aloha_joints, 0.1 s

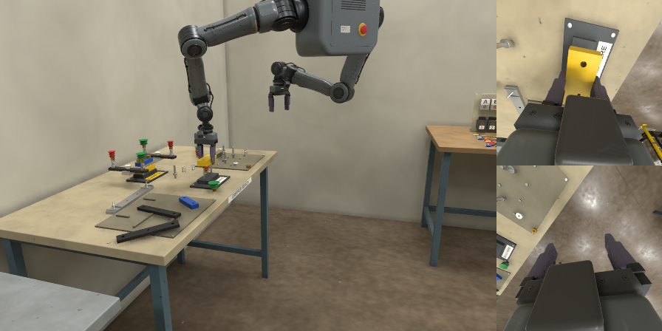R joints 12 -5 -21 100 -1 -113 23, 457 -77 279, 0 0 -100, 0 -100 0, 94. L joints 64 62 -116 91 -41 -13 64, 358 421 107, 1 1 -100, -79 -61 -1, 48. Torso joints 712. Base. Camera -1113 1159 544, 80 -53 -28, -55 -83 -3
[1.125, 1.074, -2.023, 1.580, -0.718, -0.228, 1.112, 0.51, 0.204, -0.089, -0.367, 1.750, -0.023, -1.973, 0.398, 1.00, 0.712, 0.000, 0.000, 0.000]

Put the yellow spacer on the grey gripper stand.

[1.091, 1.044, -2.023, 1.533, -0.688, -0.219, 1.102, 0.36, 0.205, -0.090, -0.367, 1.750, -0.023, -1.972, 0.398, 1.00, 0.712, 0.000, 0.000, 0.000]
